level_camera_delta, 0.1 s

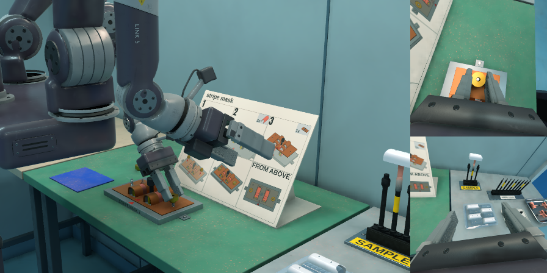R 75 295 857, 79 53 31, 55 -39 -74, 94. L -84 542 1250, 44 78 -44, -72 1 -70, 29. Base. Camera 595, 0 29 96, 100 0 0

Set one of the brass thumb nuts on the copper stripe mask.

R500500500500500500500 L499508501500500500472 B500500500
